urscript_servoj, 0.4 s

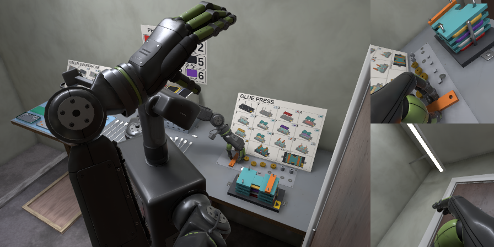R joints 51 140 51 91 -55 73 -140, 55 -198 771, 91 15 -39, 39 4 92, 96, tips 15 -12 123, 21 106 124, 4 106 125, -13 107 122, -28 104 102. L joints 91 56 -116 92 116 -31 -41, 505 237 18, 1 -2 -100, -54 84 -2, 18, tips 15 -29 125, 24 -61 126, 7 -62 125, -10 -40 62, -21 -40 57. Torso joints 444. Base. Camera -173 -555 920, 38 74 -55, 87 -49 -4
servoj([0.8980, 2.4376, 0.8942, 1.5891, -0.9621, 1.2826, -2.4406]) # right
rq_move(0) # right
set_thumb([0.015, -0.012, 0.123]) # right
set_index([0.021, 0.106, 0.124]) # right
set_middle([0.004, 0.106, 0.125]) # right
set_ring([-0.013, 0.107, 0.122]) # right
set_little([-0.028, 0.104, 0.102]) # right
servoj([1.5870, 0.9789, -2.0266, 1.5975, 2.0289, -0.5463, -0.7073]) # left
rq_move(207) # left
set_thumb([0.015, -0.029, 0.125]) # left
set_index([0.024, -0.061, 0.126]) # left
set_middle([0.007, -0.062, 0.125]) # left
set_ring([-0.010, -0.040, 0.062]) # left
set_little([-0.021, -0.040, 0.057]) # left
set_torso([0.444])
set_base([0.000, 0.000, 0.0000])

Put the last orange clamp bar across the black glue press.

servoj([0.9003, 2.4358, 0.8938, 1.5926, -0.9625, 1.2829, -2.4389]) # right
servoj([1.6173, 0.9829, -2.0438, 1.6109, 2.0362, -0.5506, -0.6998]) # left
rq_move(246) # left
set_thumb([0.016, -0.041, 0.122]) # left
set_index([0.023, -0.056, 0.124]) # left
set_middle([0.006, -0.059, 0.124]) # left
set_ring([-0.010, -0.040, 0.058]) # left
set_little([-0.021, -0.040, 0.053]) # left
